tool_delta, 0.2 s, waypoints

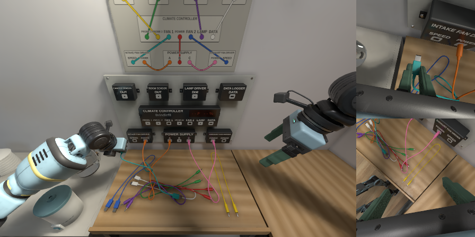R 272 274 248, -29 93 22, 60 0 80, 110. L -273 450 395, 1 88 47, 100 -1 -1, 15. Base. Head 0 34. Camera 580, 0 55 83, 100 0 0

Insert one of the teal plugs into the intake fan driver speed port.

R500500500 L522528516500500500485 B500500500 E503496
